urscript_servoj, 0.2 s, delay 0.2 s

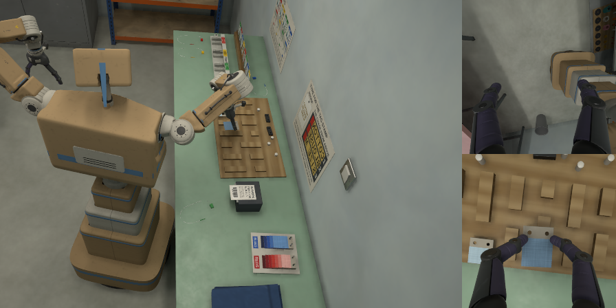R joints -54 141 26 105 -57 -2 -55, 408 -475 80, 13 -34 -93, -93 -36 0, 37, tips 0 -27 146, 0 27 147. L joints -8 132 18 124 -67 35 -128, 289 414 234, 0 0 -100, 0 -100 0, 126, tips 0 75 146, 0 -74 147. Torso joints 449. Base. Camera -917 -449 1528, 62 -2 -79, 15 -98 15
servoj([-0.9342, 2.4586, 0.4553, 1.8264, -1.0034, -0.0263, -0.9682]) # right
rq_move(181) # right
set_thumb([0.000, -0.027, 0.146]) # right
set_index([0.000, 0.027, 0.147]) # right
servoj([-0.1400, 2.2962, 0.3201, 2.1691, -1.1761, 0.6145, -2.2294]) # left
rq_move(0) # left
set_thumb([0.000, 0.075, 0.146]) # left
set_index([0.000, -0.074, 0.147]) # left
set_torso([0.449])
set_base([0.000, 0.000, 0.0000])

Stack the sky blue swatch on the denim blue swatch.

rq_move(211) # right
set_thumb([0.000, -0.002, 0.136]) # right
set_index([0.000, -0.010, 0.130]) # right
set_base([0.000, 0.003, -0.0048])
